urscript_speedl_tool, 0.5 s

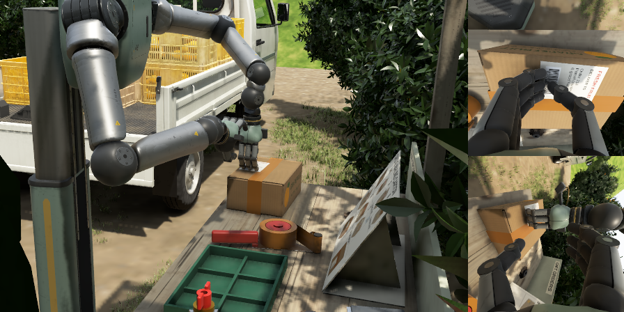R 16 427 1626, 31 36 88, 13 -93 33, 70, tips 0 -45 145, 23 43 147, 0 43 147, -23 43 147. L 72 551 1783, 1 100 4, 33 -4 94, 3, tips 0 12 145, 23 -8 146, 0 -9 146, -23 -9 146. Base. Camera 683, 1 28 96, 100 -3 0

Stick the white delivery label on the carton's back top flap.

speedl(in_tool([0.022, 0.028, -0.035, 0.00, 0.00, 0.00]), a=5) # right
rq_move(113) # right
set_thumb([0.000, 0.000, 0.000]) # right
set_index([0.000, 0.000, 0.000]) # right
set_middle([0.000, 0.000, 0.000]) # right
set_ring([0.000, 0.000, 0.000]) # right
speedl(in_tool([0.029, 0.066, -0.144, 0.13, -0.01, 0.00]), a=5) # left
rq_move(185) # left
set_thumb([0.000, 0.035, 0.000]) # left
set_index([0.000, -0.033, 0.000]) # left
set_middle([0.000, -0.032, 0.000]) # left
set_ring([0.000, -0.033, 0.000]) # left
set_base([0.000, 0.000, 0.000])
